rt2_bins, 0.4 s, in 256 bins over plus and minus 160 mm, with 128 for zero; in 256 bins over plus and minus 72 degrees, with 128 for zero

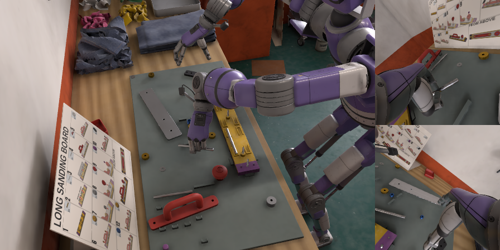R 503 -261 161, 0 -1 -100, 100 -1 0, 96, tips 15 -12 123, 21 106 124, 4 106 125, -13 107 122. L 572 84 43, 3 6 -100, -41 -91 -7, 0, tips 18 -35 106, 19 -55 108, 6 -45 63, -10 -43 56. Base. Camera 695 852 915, -9 -71 -70, -98 19 -7

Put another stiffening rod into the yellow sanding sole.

0 128 128 128 128 128 128 0 128 128 128 128 128 128 128 128 128 128 128 128 113 109 132 128 128 121 254 128 128 128 128 128 128 128 128 128 128 128 128 128 128 128
